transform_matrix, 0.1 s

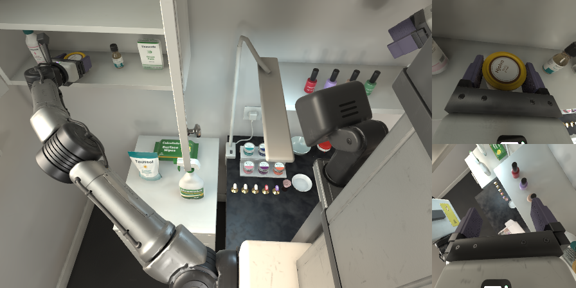R 558 -235 684, 17 62 -76, 91 -40 -12, 94. L 666 691 508, 96 -10 -25, -11 -99 0, 71. Camera -86 199 1059, 61 2 -79, 4 -100 1
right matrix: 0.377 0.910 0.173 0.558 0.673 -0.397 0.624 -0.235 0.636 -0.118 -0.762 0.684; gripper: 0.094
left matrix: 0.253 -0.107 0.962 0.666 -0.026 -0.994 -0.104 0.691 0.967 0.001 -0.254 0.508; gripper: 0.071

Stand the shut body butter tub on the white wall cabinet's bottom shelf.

right matrix: 0.376 0.910 0.173 0.558 0.673 -0.397 0.623 -0.235 0.636 -0.118 -0.762 0.684
left gripper: 0.094
